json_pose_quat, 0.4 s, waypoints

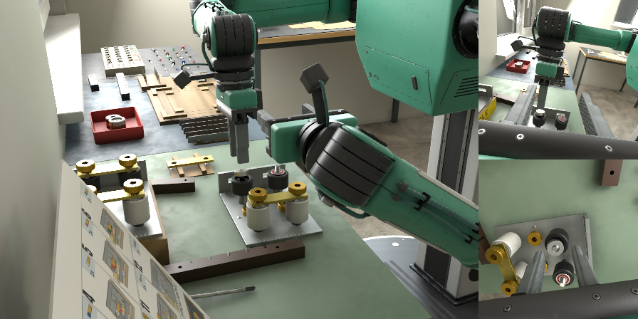R 564 129 105, 1 12 -99, -10 -99 -12, 37. L 554 299 232, -10 -99 -5, -100 10 1, 58. Base. Camera 879 964 504, -32 -85 -42, -93 37 -3
{"right": {"position": [0.564, 0.129, 0.105], "rotation": [0.062, -0.997, 0.048, -0.003], "gripper": 0.037}, "left": {"position": [0.554, 0.299, 0.232], "rotation": [0.512, 0.490, -0.535, 0.460], "gripper": 0.058}, "base": [0.000, 0.000, 0.000]}

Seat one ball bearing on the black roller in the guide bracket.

{"right": {"position": [0.566, 0.134, 0.081], "rotation": [0.141, -0.989, 0.049, -0.005]}}
